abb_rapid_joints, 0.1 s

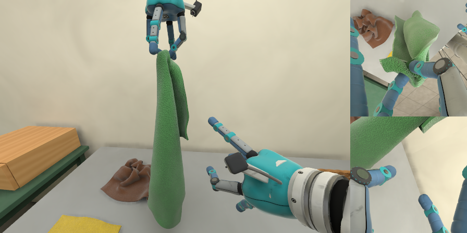R joints 10 29 -50 134 -12 -61 120, 388 -69 355, 80 44 -40, 54 -83 17, 45, tips 0 -30 123, 94 0 110, 0 29 123, -93 0 111. L joints 106 32 -76 70 108 -97 144, 498 65 574, 0 1 -100, -13 -99 -1, 4, tips 0 10 120, 83 0 119, 0 -7 119, -76 0 121. Torso joints 681. Base. Head 6 20. Camera 169 9 537, 93 9 -34, 10 -99 0
T_ROB_R: MoveAbsJ [10.3,28.6,-50.1,134.2,-12.0,-60.9,119.7], vmax, fine, tool0;
T_ROB_R: g_MoveTo 45.1;
T_ROB_R: Set_thumb [0.0,-29.9,123.3];
T_ROB_R: Set_index [94.1,0.0,110.4];
T_ROB_R: Set_middle [0.0,28.6,122.9];
T_ROB_R: Set_ring [-92.9,0.0,111.5];
T_ROB_L: MoveAbsJ [105.8,32.2,-76.4,70.3,107.8,-97.0,143.5], vmax, fine, tool0;
T_ROB_L: g_MoveTo 3.7;
T_ROB_L: Set_thumb [0.0,10.3,120.4];
T_ROB_L: Set_index [83.1,0.0,118.8];
T_ROB_L: Set_middle [0.0,-6.8,118.8];
T_ROB_L: Set_ring [-76.0,0.0,121.5];
Set_torso [681.1];
Set_base [0.0,0.0,0.0];
Set_head [5.7,20.0];

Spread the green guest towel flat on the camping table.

T_ROB_R: MoveAbsJ [4.7,23.9,-51.0,131.2,-22.3,-52.6,125.2], vmax, fine, tool0;
T_ROB_R: g_MoveTo 43.2;
T_ROB_R: Set_thumb [0.0,-28.6,123.0];
T_ROB_R: Set_index [96.2,0.0,108.4];
T_ROB_R: Set_middle [0.0,27.6,122.9];
T_ROB_R: Set_ring [-95.9,0.0,108.6];
T_ROB_L: MoveAbsJ [106.1,31.4,-76.6,68.3,107.4,-97.1,143.3], vmax, fine, tool0;
T_ROB_L: g_MoveTo 0.0;
T_ROB_L: Set_thumb [0.0,-8.0,107.1];
T_ROB_L: Set_index [84.4,0.0,116.9];
T_ROB_L: Set_middle [0.0,16.4,99.7];
T_ROB_L: Set_ring [-76.3,0.0,121.1];
Set_torso [680.1];
